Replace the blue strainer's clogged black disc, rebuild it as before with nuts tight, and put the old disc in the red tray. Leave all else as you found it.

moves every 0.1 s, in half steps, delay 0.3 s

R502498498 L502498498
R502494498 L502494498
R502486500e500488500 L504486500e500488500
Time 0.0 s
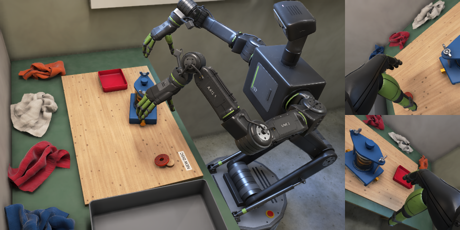C542 R503683550500600500404500472096t515488623i521606624m504606625r487607622l472604602e547672620 L504686461500600500596500528096t515512623i521394624m504394625r487393622l472396602e579673423

R504474500e500476500 L504474500e500476500
R504462498e500466500 L502464498e500466500
R502454498e498460498 L502456498e500460502
R502448498e498456496 L502448498e498456504
R502454498e498460498 L502452498e498458502
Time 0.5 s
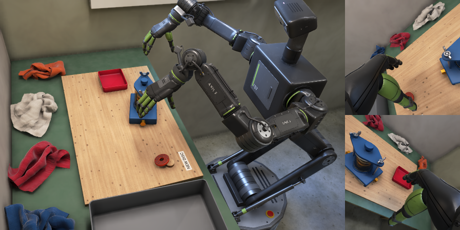C542 R503679550500600500404500472096t515488623i521606624m504606625r487607622l472604602e547669620 L504682461500600500596500528096t515512623i521394624m504394625r487393622l472396602e579670423

R504456498e500458500 L504456500e500458500
R504456500e500458500 L504456500e500460500
R504456500e500460500 L504456498e500460500
R502456498e498460498 L502458498e500460502
R502458498e498462498 L502460500e500462502
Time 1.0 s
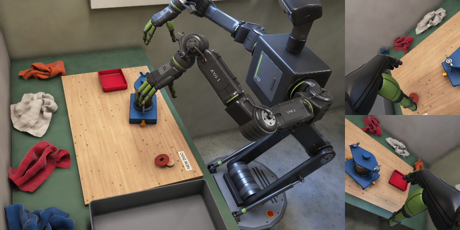C542 R503665550500600500404500472096t515488623i521606624m504606625r487607622l472604602e547655620 L504668461500600500596500528096t515512623i521394624m504394625r487393622l472396602e579656424

R502462498e498464500 L502462500e498464502
R504460498e500462500 L504460498e500462500
R504464500e500464500 L504464498e500464500
R504464500e498466500 L504464498e498466500
R502458498e498460498 L502458498e498462502
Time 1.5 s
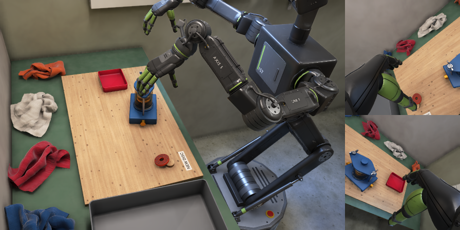C542 R503654550500600500404500472096t515488623i521606624m504606625r487607622l472604602e547644620 L503657461500600500596500528096t515512623i521394624m504394625r487393622l472396602e579645424

R502456498e498458498 L502456500e498458502
R504456498e498458498 L502456500e500458500
R504454498e500456500 L504454500e500458500
R502460500e500460500 L504460498e500462500
R502468500e500466502 L504470498e500468498
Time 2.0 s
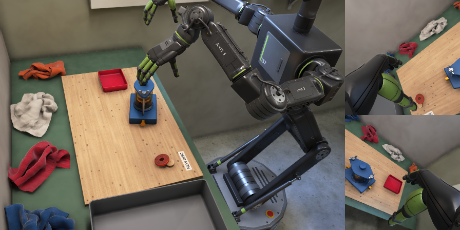C542 R503645550500600500404500472096t515488623i521606624m504606625r487607622l472604602e547636620 L503648461500600500596500528096t515512623i521394624m504394625r487393622l472396602e579637424

R504480498e500478502 L504480498e500478498
hold
hold
hold
hold
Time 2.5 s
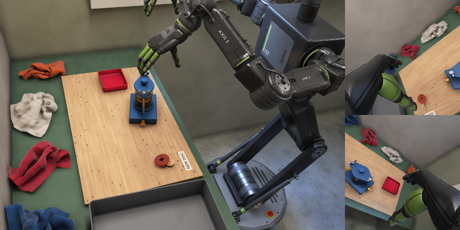C542 R503637550500600500404500472096t515488623i521606624m504606625r487607622l472604602e548626620 L503640461500600500596500528096t515512623i521394624m504394625r487393622l472396602e579627423

hold
B501500500
B508500503
B520499506
B532499510
B539499512
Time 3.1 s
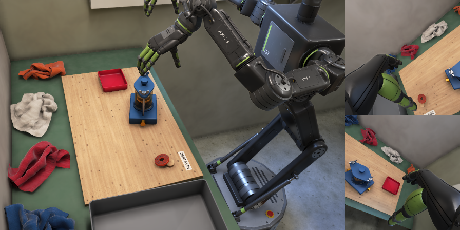C542 R503637550500600500404500472096t515488623i521606624m504606625r487607622l472604602e546626620 L504640461500600500596500528096t515512623i521394624m504394625r487393622l472396602e579627423

B541500513
B538500512
B529499510
B518499506
hold
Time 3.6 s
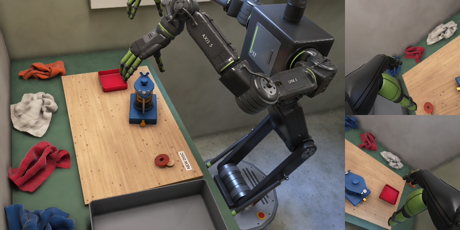C542 R482638539501600500405501468096t515488623i521606624m504606625r487607622l472604602e523626610 L487641450501600500595499532096t515512623i521394624m504394625r487393622l472396602e564627415

hold
L506496501
hold
hold
hold
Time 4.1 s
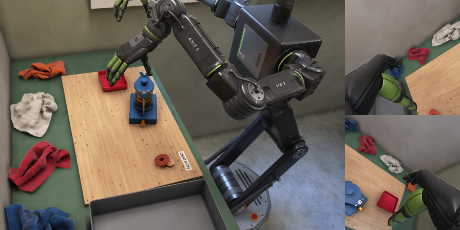C542 R478637536500600500406500466096t515488623i521606624m504606625r487607622l472604602e518626609 L483639446500600500594500534096t515512623i521394624m504394625r487393622l472396602e561627412

hold
hold
hold
hold
R502498498 E503506
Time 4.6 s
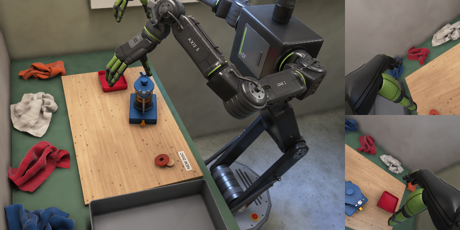C542 R477637535500600500406500466096t515488623i521606624m504606625r487607622l472604602e518626608 L482640446501600500594499534096t515512623i521394624m504394625r487393622l472396602e561627413

L500500498 E514527
E531556
E544581
E548589
E540574
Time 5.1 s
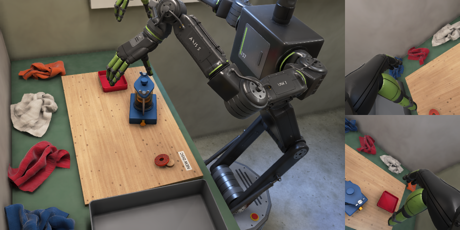C542 R478637535500600500406500466096t515488623i521606624m504606625r487607622l472604602e518626608 L483640446500600500594500534096t515512623i521394624m504394625r487393622l472396602e561627413

hold
hold
hold
hold
hold
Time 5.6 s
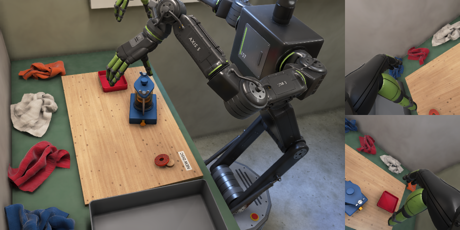C542 R478637535500600500406500466096t515488623i521606624m504606625r487607622l472604602e518626608 L483640446500600500594500534096t515512623i521394624m504394625r487393622l472396602e561627413

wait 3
Ri501500500r500495501
Rm501500500r500472499l501485506
Ri502500500m502500500r501440477l505454502
Rr502442452l507437477
Rr505467448l506453454
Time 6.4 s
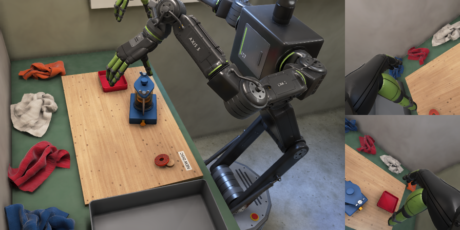C542 R477637535500600500406500466096t515488623i522605624m504606625r487597623l472601604e518626608 L483640446500600500594500534096t515512623i521394624m504394625r487393622l472396602e561627413

Rr503492468l504482458
Rr500499492
Rr500500498l501500496
Rt500509501i500488501m500491500r499501498l501500497 L508498496
Rt500512501i500485501m500488500 L518498492
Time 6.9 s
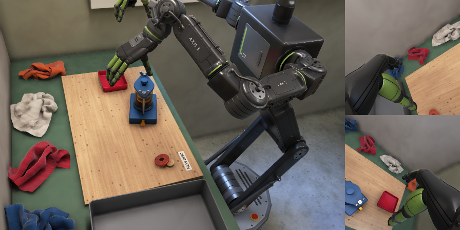C542 R478637535500600500406500466096t515488623i523606624m506606625r491540568l478538564e518626608 L483640446500600500594500534096t515512623i521394624m504394625r487393622l472396602e561627413

Rt500513501i501487500m500488500r500500498l500501498 L534498483
Rt500512500i501489500m500488500 L556498469
Rt500513500i500488500m500488500 L573498458
Rt500512500i500488500m500488500 L583496454
Rt500512500i500488500m501488500 L588496451
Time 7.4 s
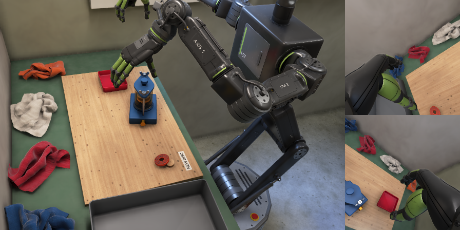C542 R477637536500600500406500466073t515502624i524589625m506592625r490540566l479539560e518626608 L489640443500600500594500534096t515512623i521394624m504394625r487393622l472396602e565628407

Rt500511500i500495500m501489500 L590496452e579496446
Rt500503500i500496500m500495500 L589498454e586488451
Rt500502500i500498500m500496500 L590496452
L589496454
Rt501514498i499493499m500492498r500500498l500500499 L587498453
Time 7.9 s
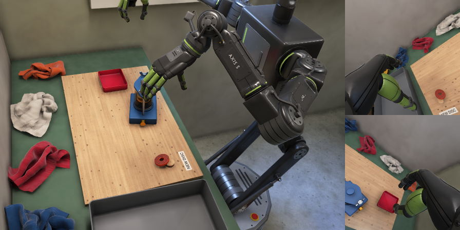C542 R478637535500600500406500466041t515519624i524574625m507575625r490540566l479539560e518626608 L510639431500600500594500534096t515512623i521394624m504394625r487393622l472396602e580630395

Rt500504500i500498500m500498500r499500500l501500500 L585498454
Rt500499500i500501500m500501500r500500501l500500501 L582496457
Rt499495501r500500501l500500501 L568496465
L549498475
Rt500499500 L528498487
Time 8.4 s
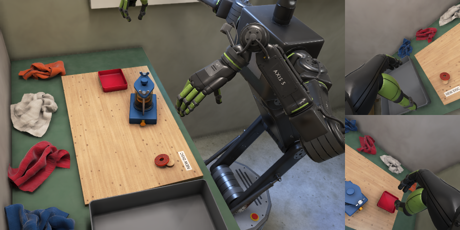C542 R478637535500600500406500466029t515526624i523569625m506570625r490540565l479539559e518626608 L534639418500600500594500534096t515512623i521394624m504394625r487393622l472396602e605633385

L510498495
hold
hold
hold
hold
